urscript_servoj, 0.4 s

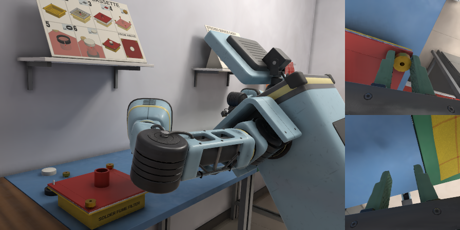R joints 132 51 -87 130 -80 94 -96, 397 -200 91, 0 -1 -100, -9 -100 1, 35. L joints -13 91 59 135 100 -98 -38, 344 385 90, 0 0 -100, -99 -10 0, 25. Torso joints 304. Base. Camera -242 947 410, 66 -74 -15, -74 -67 4
servoj([2.3071, 0.8924, -1.5254, 2.2620, -1.3932, 1.6441, -1.6781]) # right
rq_move(173) # right
servoj([-0.2195, 1.5872, 1.0240, 2.3542, 1.7370, -1.7183, -0.6567]) # left
rq_move(198) # left
set_torso([0.304])
set_base([0.000, 0.000, 0.0000])

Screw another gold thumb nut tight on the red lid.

servoj([2.3070, 0.8904, -1.5257, 2.2597, -1.3933, 1.6444, -1.6783]) # right
servoj([-0.2119, 1.5867, 1.0091, 2.3519, 1.7307, -1.7146, -0.9147]) # left
rq_move(208) # left
